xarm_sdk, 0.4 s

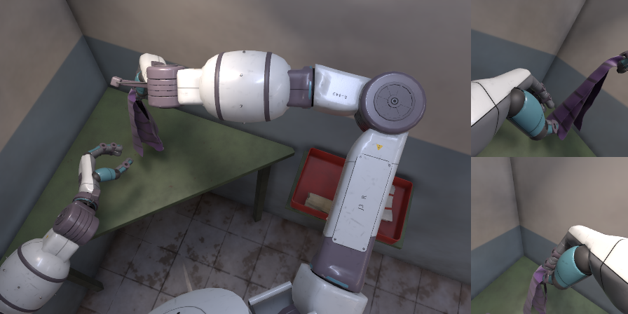R 778 -87 397, 18 39 -90, 91 -42 0, 0, tips 21 46 154, 31 63 155, 7 65 157. L 706 30 225, 34 -80 -50, -93 -36 -6, 28, tips 22 -34 153, 30 -82 154, 6 -83 155. Base. Camera 111 -87 1286, 40 -16 -90, -38 -92 0
right.set_servo_cartesian([777.8, -87.2, 396.7, 179.8, -25.4, 65.2])
right.set_gripper_position(0)
right.move_thumb(20.9, 45.7, 154.0)
right.move_index(31.0, 62.8, 155.0)
right.move_middle(6.6, 64.5, 156.5)
left.set_servo_cartesian([706.0, 29.5, 225.0, -172.9, -60.0, -75.0])
left.set_gripper_position(197)
left.move_thumb(21.5, -34.4, 153.1)
left.move_index(29.6, -82.2, 154.2)
left.move_middle(6.0, -82.6, 154.6)
base.move(0.0, 0.0, 0.0)

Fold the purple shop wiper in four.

right.set_servo_cartesian([787.3, -84.6, 394.2, 179.8, -25.4, 55.0])
right.move_thumb(24.5, 76.7, 141.5)
right.move_index(28.9, 42.6, 146.2)
right.move_middle(6.4, 51.0, 150.0)
left.set_servo_cartesian([710.1, 15.3, 220.5, -172.6, -65.1, -66.9])
left.set_gripper_position(198)
left.move_thumb(21.5, -34.0, 153.1)
left.move_index(29.5, -82.2, 154.1)
base.move(-0.1, 0.2, 0.0)
